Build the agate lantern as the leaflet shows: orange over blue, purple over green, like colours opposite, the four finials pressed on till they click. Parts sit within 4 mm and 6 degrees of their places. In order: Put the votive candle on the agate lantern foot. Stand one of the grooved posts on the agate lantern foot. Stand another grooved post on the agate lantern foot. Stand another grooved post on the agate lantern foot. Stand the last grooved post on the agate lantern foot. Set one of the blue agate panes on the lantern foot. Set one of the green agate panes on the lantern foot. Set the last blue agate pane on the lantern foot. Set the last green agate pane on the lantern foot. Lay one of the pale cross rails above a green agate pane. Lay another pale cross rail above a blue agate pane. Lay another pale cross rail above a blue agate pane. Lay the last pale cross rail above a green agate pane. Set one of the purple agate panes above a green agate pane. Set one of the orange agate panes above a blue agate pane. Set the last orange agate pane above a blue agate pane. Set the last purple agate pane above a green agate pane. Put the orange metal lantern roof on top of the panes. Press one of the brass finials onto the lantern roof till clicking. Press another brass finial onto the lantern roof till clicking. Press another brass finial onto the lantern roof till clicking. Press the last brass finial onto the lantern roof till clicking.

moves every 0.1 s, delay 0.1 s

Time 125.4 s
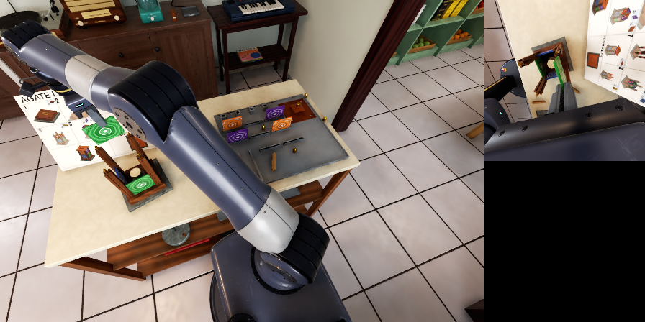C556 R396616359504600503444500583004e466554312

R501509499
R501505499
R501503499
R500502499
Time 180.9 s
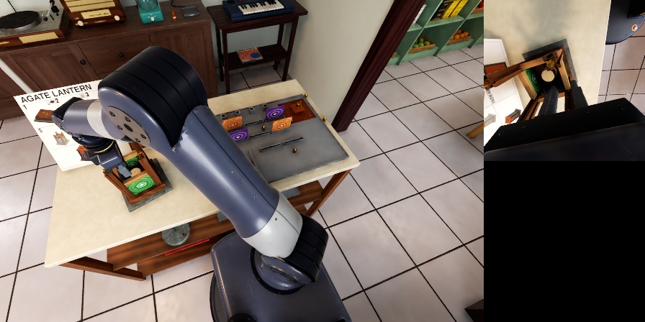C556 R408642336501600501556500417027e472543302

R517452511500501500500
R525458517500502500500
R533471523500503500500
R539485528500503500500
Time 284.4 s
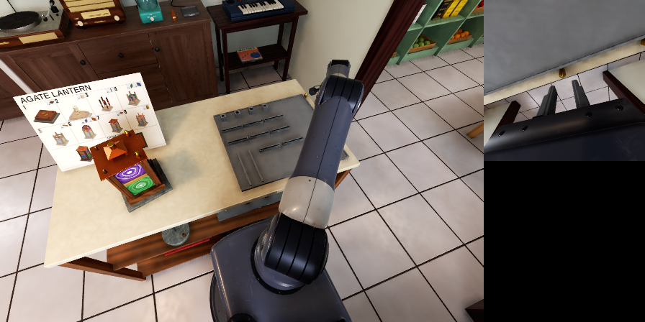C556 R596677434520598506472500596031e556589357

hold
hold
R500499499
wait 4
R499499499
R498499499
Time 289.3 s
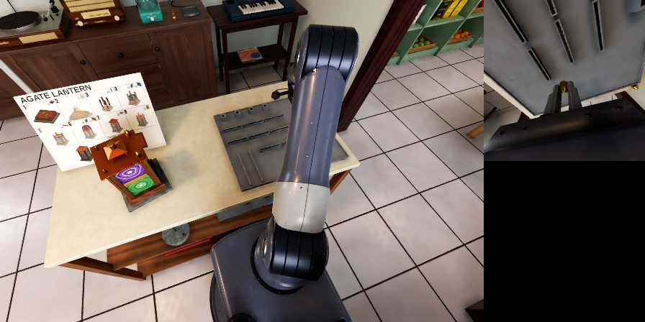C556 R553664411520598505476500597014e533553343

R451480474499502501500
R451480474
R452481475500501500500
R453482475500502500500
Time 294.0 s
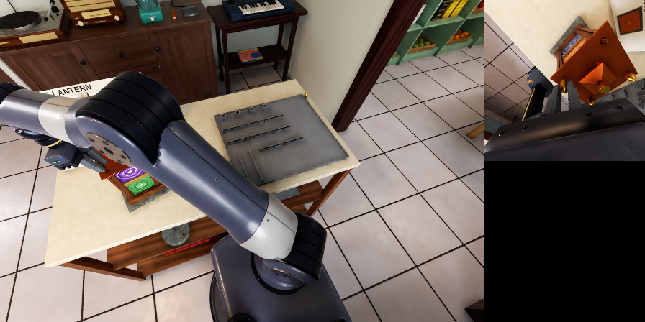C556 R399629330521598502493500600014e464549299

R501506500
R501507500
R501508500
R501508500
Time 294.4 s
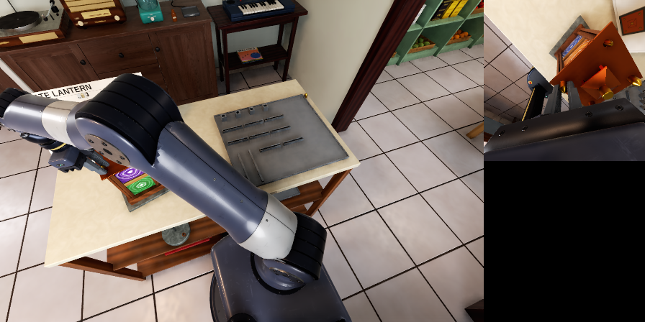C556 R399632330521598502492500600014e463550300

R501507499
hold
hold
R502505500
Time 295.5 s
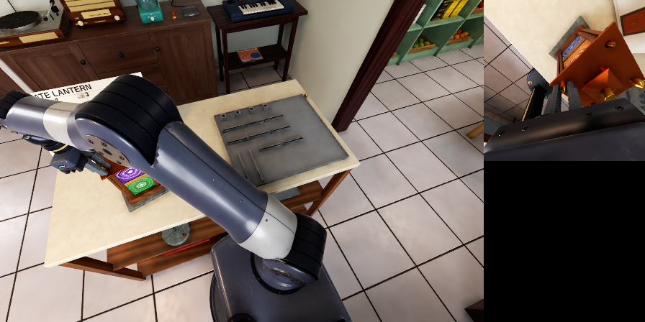C556 R399633330521598502492500600014e463550300

hold
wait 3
R501501499
R501504499
R501504500
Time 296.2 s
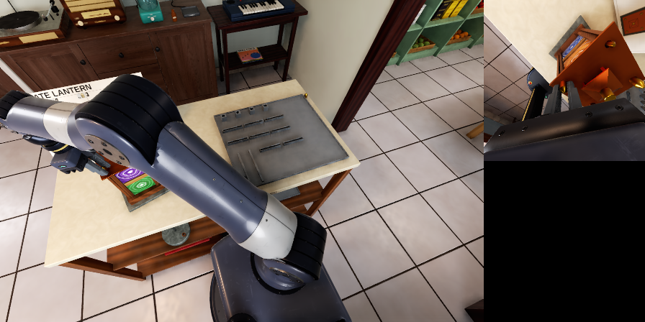C556 R399634330521598502493500600014e463551300

hold
R501502500
R502500500500500500515
hold
hold
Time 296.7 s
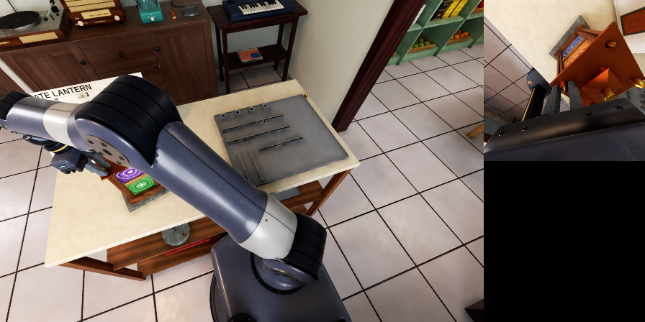C556 R399634330521598502493500600022e463551300

R501499499
R501497499
R501487500
R502475501
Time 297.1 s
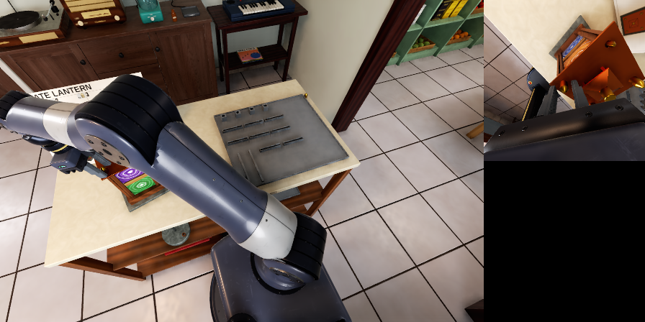C556 R399633330521598502493500600029e463551300

R506467505500499500500
R512465512500498500495
R521471523500497500500
R528479533500497500500
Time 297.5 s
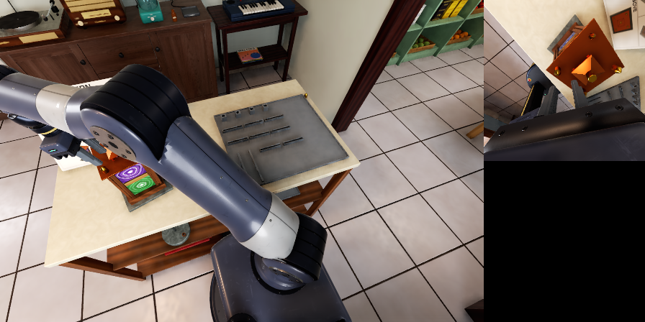C556 R403619334521598502490500600025e466547300

R533489537500496500500
R534495538500495500500
R534500538500495500500
R533503539500496500500
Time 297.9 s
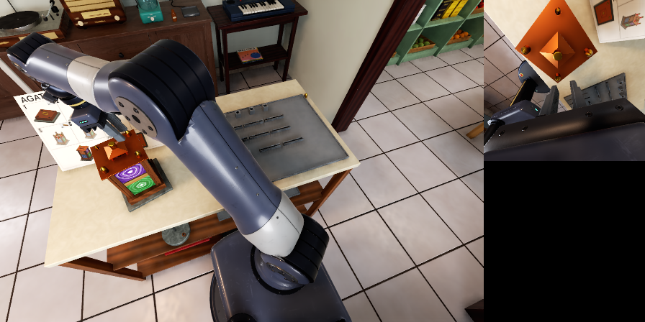C556 R416615350520598503484500599024e475543304

R534504539501496500500
R534505539501495499500
R534505539500495499500
R533507538500496500500
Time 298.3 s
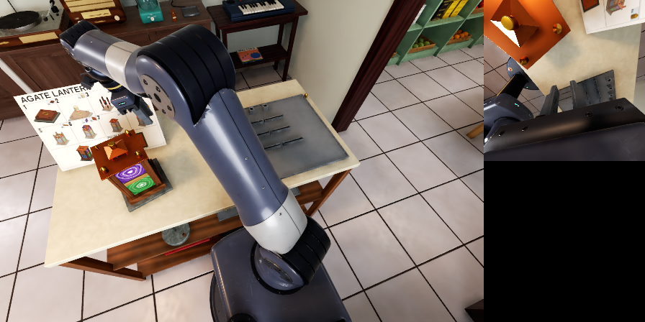C556 R430618367520598504477500597024e481541311

R533509538501496500500
R531511535501496500500
R526514529501496500500
R520515521500497500500
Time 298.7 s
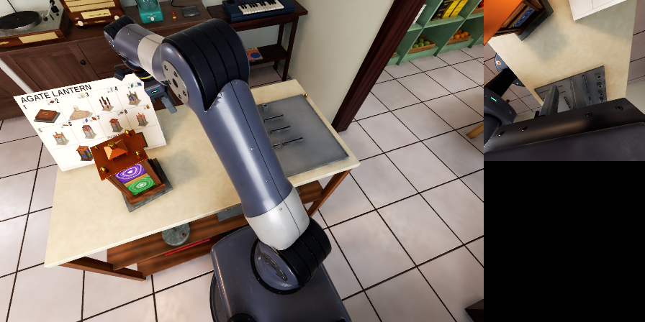C556 R443622383520598506471500596024e485543318

R512513513
R506510505
R502505500
hold
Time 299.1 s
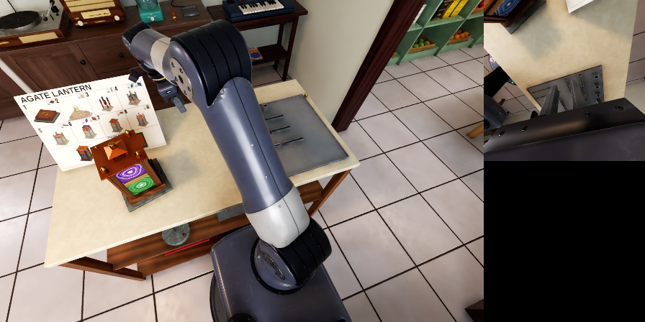C556 R447628388520598506469501595024e486545322

hold
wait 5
R501499499 B500498500
B500490500
B500480500
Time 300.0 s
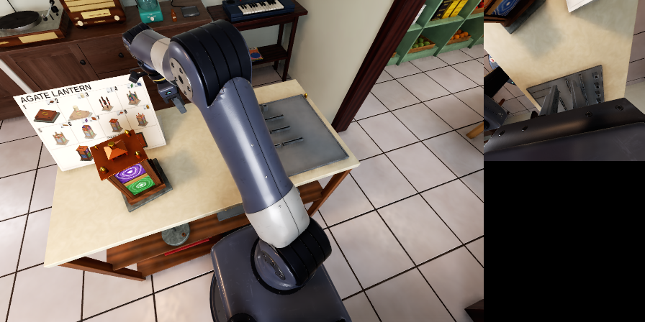C556 R447628388520598506470500595024e486545322

R503499500 B500469500
B500460499
B499452499
B499444500
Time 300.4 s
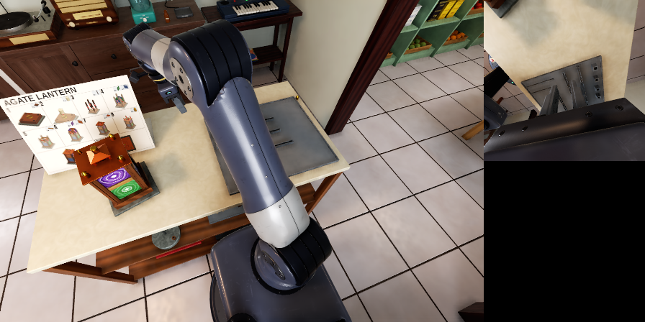C556 R447628388520598506470500595024e484545321

B500439500
B500435499
B500434499
B499432500
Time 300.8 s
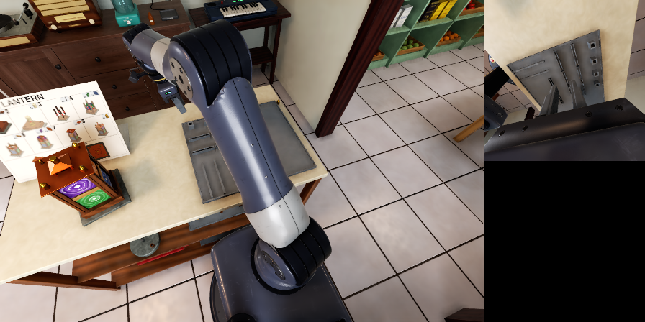C556 R447628388520598506470500595024e483545321

B499433500
B499435499
B500440499
B500447499
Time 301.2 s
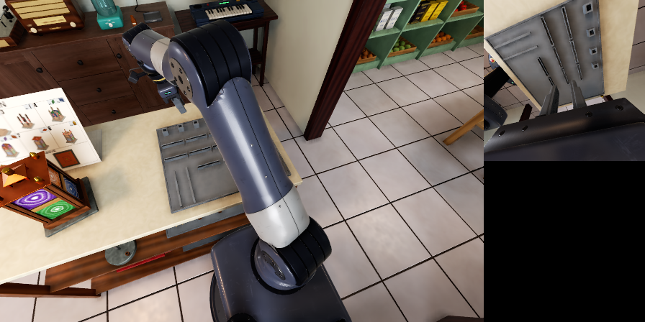C556 R447628388520598506470500595024e483545321

B500455500
B500464500
B500473500
B500483499
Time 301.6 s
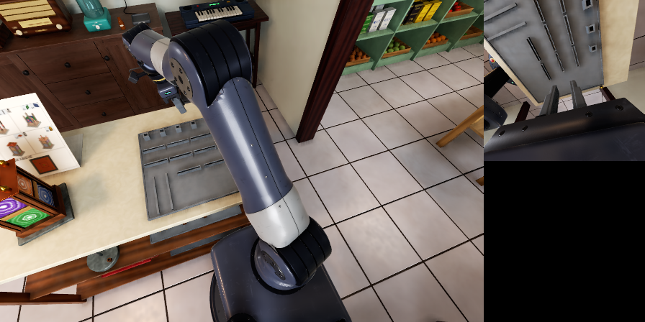C556 R447628388520598506470500595024e484545321

hold
hold
hold
hold
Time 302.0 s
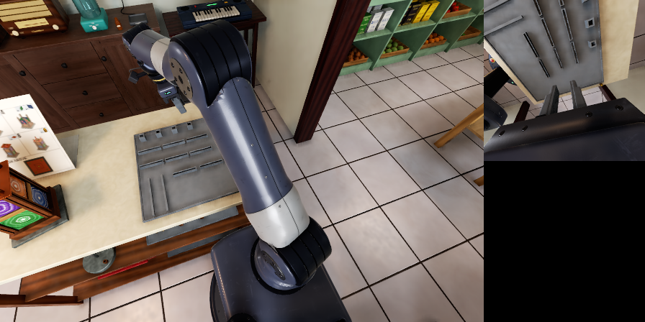C556 R447628388520598506470500595024e486545322

hold
R505499504
R510500510500499500500
R518508519500497500500
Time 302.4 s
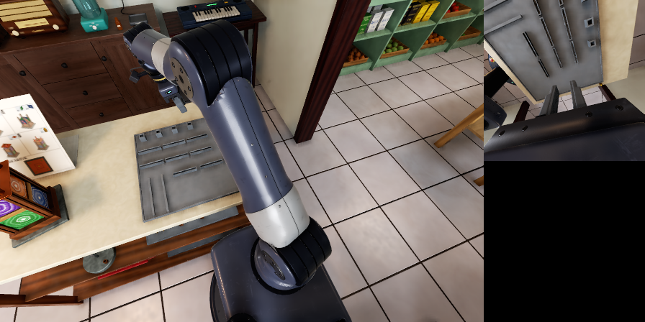C556 R448628390520598506469500595024e486545322

R524517527500496500500
R527523533500496500500
R528525533501496500500
R529527534501496500500
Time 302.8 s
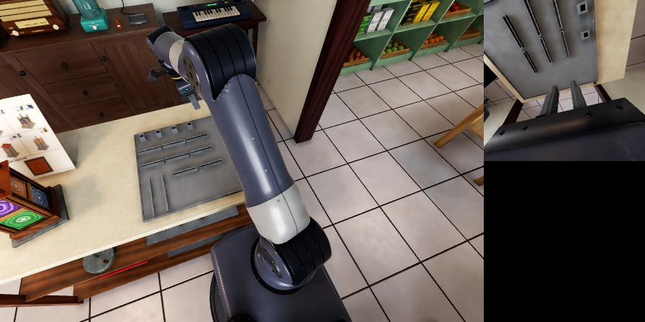C556 R457636402520598507464501593024e489549329

R529527533501496500500
R529528533500496500500
R528527532501496500500
R528528533501496500500
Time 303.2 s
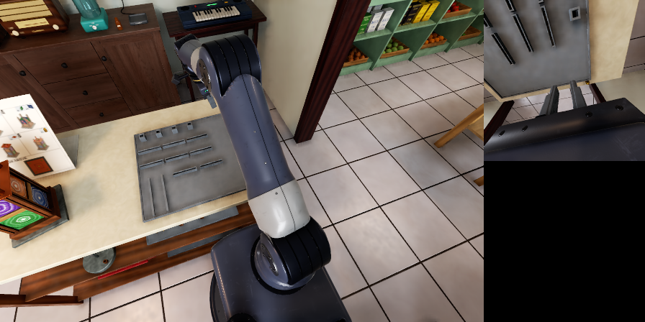C556 R470648416519598508459501591024e492557340

R528527533501496500500
R528528533501496501500
R527528532501496501500
R527528531500496500500
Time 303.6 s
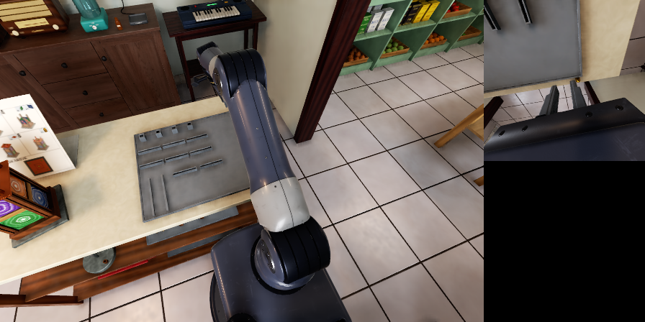C556 R481661431518598509453500588024e496569350

R526528530500496499500
R522525526501497500500
R516520520501497500500
R510514512
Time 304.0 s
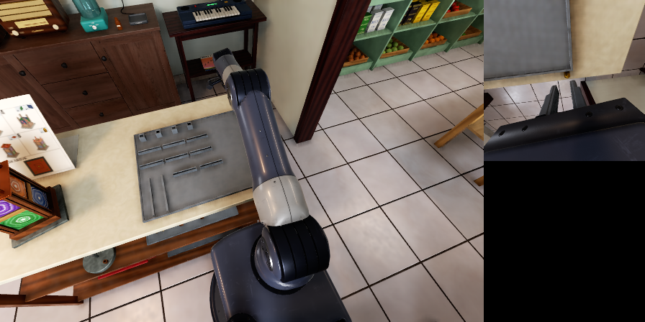C556 R491672443518598510449500586024e501586359

R506510506
R503504502
R501501500
hold
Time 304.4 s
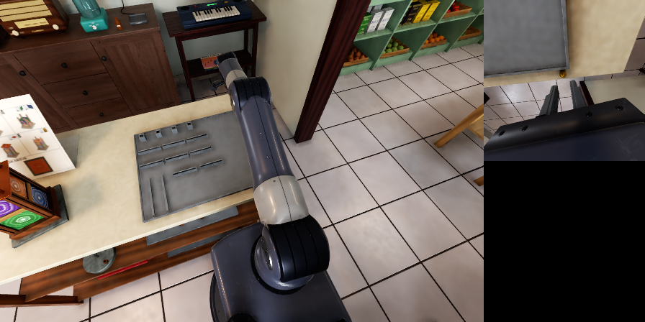C556 R493676446518598511448500585024e502593361

hold
hold
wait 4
R500506499
R499513499
